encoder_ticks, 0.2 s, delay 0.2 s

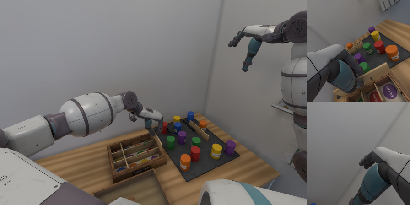R joints 90 -4 -22 109 15 -94 14, 788 99 539, 52 24 -82, 74 35 57, 119, tips 21 -14 152, 30 130 154, 6 130 155. L joints 77 86 -55 108 108 -49 -38, 629 447 154, 4 -4 -100, -65 76 -6, 0, tips 21 -48 153, 34 -67 155, 9 -68 154. Torso joints 409. Base. Camera 62 257 663, 83 28 -48, 30 -95 -3
3075,1999,1802,3291,2214,984,2206,119,21,-14,152,30,130,154,6,130,155,2921,3023,1423,3277,3277,1489,1620,0,21,-48,153,34,-67,155,9,-68,154,409,0,0,2048

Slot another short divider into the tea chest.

3075,1999,1802,3291,2214,984,2206,119,21,-14,152,30,130,154,6,130,155,2873,3134,1396,3261,3431,1522,1446,0,24,-68,146,32,-57,151,8,-59,150,409,0,0,2048
